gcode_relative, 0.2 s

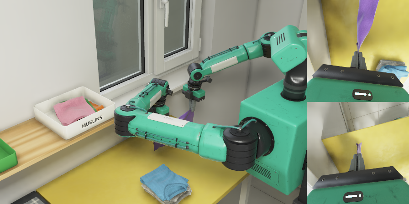R 648 -172 934, 5 0 -100, -100 -1 -5, 2. L 651 68 934, 6 1 -100, -100 0 -6, 2. Base. Camera -458 1077 1907, 65 -58 -49, -67 -75 0

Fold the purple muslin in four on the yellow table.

T1 G91 G1 X-6.1 Y-1.2 Z-9.4 A0.0 B-1.8 C0.0 S0.0
T2 G91 G1 X-6.5 Y0.3 Z-9.2 A0.0 B-1.8 C0.0 S5.3
